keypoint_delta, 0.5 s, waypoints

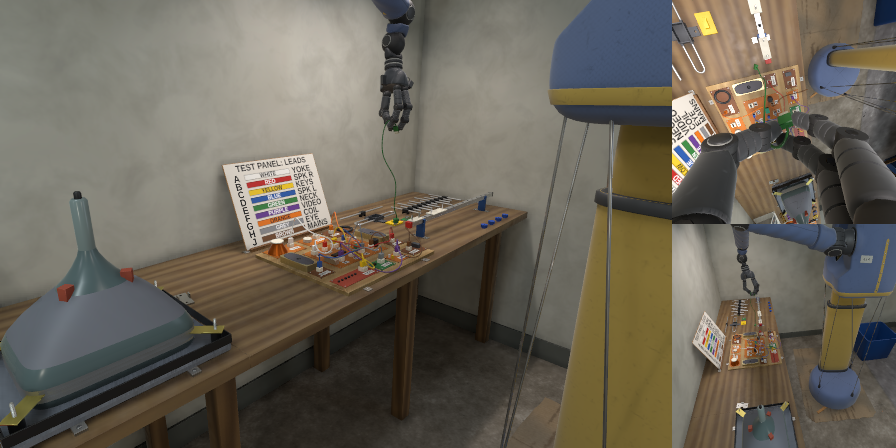R 192 88 1434, 1 96 -26, 51 -23 -83, 1, tips 0 -14 176, 15 18 178, -15 0 174. Base. Camera 1232, 0 29 96, 100 0 0

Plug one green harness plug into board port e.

R461427539499496484500498496t500509496i500483493m500499499 B500500500
